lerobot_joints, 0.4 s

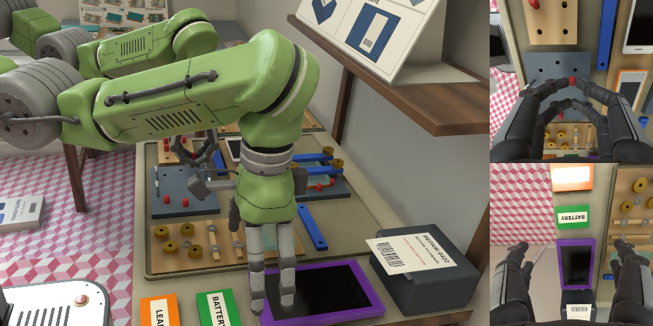R joints 28 13 61 38 123 144 5, 530 -438 120, 1 0 -100, 0 100 0, 126, tips 18 -74 147, 18 74 147, -18 74 147, -18 -74 147. L joints -35 11 45 56 121 146 -25, 483 -85 71, 0 1 -100, 100 -4 0, 6, tips 18 12 145, 18 -10 145, -18 -5 143, -18 5 143. Torso joints 688. Base. Camera 409 -824 512, 21 83 -52, 98 -21 5
{"right_j1.pos": 28.2, "right_j2.pos": 12.7, "right_j3.pos": 60.9, "right_j4.pos": 37.9, "right_j5.pos": 123.0, "right_j6.pos": 144.3, "right_j7.pos": 4.7, "right_grip.pos": 100, "right_thumb_x.pos": 18.4, "right_thumb_y.pos": -73.8, "right_thumb_z.pos": 146.7, "right_index_x.pos": 18.4, "right_index_y.pos": 73.7, "right_index_z.pos": 146.7, "right_middle_x.pos": -18.4, "right_middle_y.pos": 73.7, "right_middle_z.pos": 146.7, "right_ring_x.pos": -18.4, "right_ring_y.pos": -73.7, "right_ring_z.pos": 146.7, "left_j1.pos": -35.3, "left_j2.pos": 11.2, "left_j3.pos": 45.1, "left_j4.pos": 55.5, "left_j5.pos": 120.9, "left_j6.pos": 145.9, "left_j7.pos": -25.5, "left_grip.pos": 5, "left_thumb_x.pos": 18.1, "left_thumb_y.pos": 11.7, "left_thumb_z.pos": 145.3, "left_index_x.pos": 18.4, "left_index_y.pos": -10.4, "left_index_z.pos": 145.1, "left_middle_x.pos": -18.4, "left_middle_y.pos": -5.3, "left_middle_z.pos": 142.6, "left_ring_x.pos": -18.4, "left_ring_y.pos": 5.5, "left_ring_z.pos": 142.6, "t1.pos": 687.8, "forward.pos": 0.0, "left.pos": 0.0, "turn_left.pos": 0.0}

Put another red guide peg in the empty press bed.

{"right_j1.pos": 28.2, "right_j2.pos": 12.6, "right_j3.pos": 61.1, "right_j4.pos": 37.8, "right_j5.pos": 122.9, "right_j6.pos": 144.4, "right_j7.pos": 4.6, "right_grip.pos": 100, "right_thumb_x.pos": 18.4, "right_thumb_y.pos": -73.8, "right_thumb_z.pos": 146.7, "right_index_x.pos": 18.4, "right_index_y.pos": 73.6, "right_index_z.pos": 146.7, "right_middle_x.pos": -18.4, "right_middle_y.pos": 73.6, "right_middle_z.pos": 146.7, "right_ring_x.pos": -18.4, "right_ring_y.pos": -73.6, "right_ring_z.pos": 146.7, "left_j1.pos": -41.9, "left_j2.pos": 28.4, "left_j3.pos": 30.1, "left_j4.pos": 48.9, "left_j5.pos": 128.3, "left_j6.pos": 136.5, "left_j7.pos": -11.7, "left_grip.pos": 0, "left_thumb_x.pos": 18.2, "left_thumb_y.pos": -1.7, "left_thumb_z.pos": 139.0, "left_index_x.pos": 18.4, "left_index_y.pos": 10.4, "left_index_z.pos": 135.0, "left_middle_x.pos": -18.4, "left_middle_y.pos": 8.9, "left_middle_z.pos": 135.4, "left_ring_x.pos": -18.4, "left_ring_y.pos": -7.8, "left_ring_z.pos": 135.5, "t1.pos": 687.7, "forward.pos": -0.1, "left.pos": 0.0, "turn_left.pos": 0.0}
